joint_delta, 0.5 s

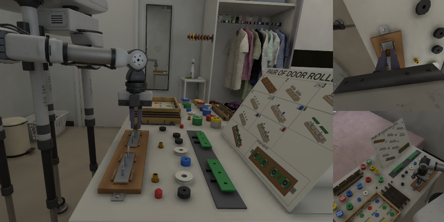R joints 98 93 -92 133 -89 86 -70, 541 -178 50, 0 1 -100, 96 27 1, 11. Torso joints 556. Base. Camera 792 -794 274, -22 94 -25, 97 23 4

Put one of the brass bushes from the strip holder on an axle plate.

R498495484501482494505489 B500500500
